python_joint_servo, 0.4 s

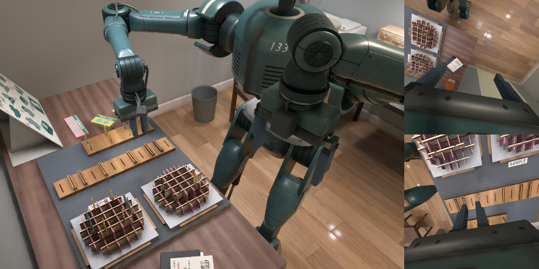R joints 94 50 -96 117 -89 87 -14, 398 -187 163, -1 -1 -100, 99 -15 0, 19. L joints 133 58 -104 103 -62 106 -133, 395 283 383, 0 0 -100, 0 100 0, 110. Torso joints 393. Base. Camera 778 477 771, -53 -56 -64, -73 69 0
right.servo_j([1.637, 0.869, -1.667, 2.044, -1.552, 1.522, -0.243])
right.gripper.move(0.019)
left.servo_j([2.321, 1.004, -1.820, 1.804, -1.091, 1.855, -2.321])
left.gripper.move(0.110)
torso.move(0.393)
base.move(0.000, 0.000, 0.000)

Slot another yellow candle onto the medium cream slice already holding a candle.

right.servo_j([1.613, 1.127, -1.693, 1.988, -1.589, 1.495, -0.555])
